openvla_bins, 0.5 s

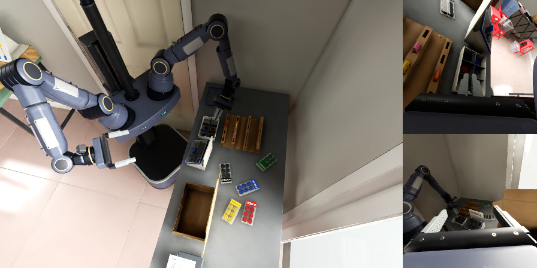R -279 46 837, 93 -24 29, 34 86 -37, 110. L 84 -94 1275, -40 87 29, -90 -33 -28, 7. Base. Camera 1131, -4 -50 -87

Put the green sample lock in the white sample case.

128 128 128 128 128 128 255 123 141 152 128 128 128 18 128 128 128
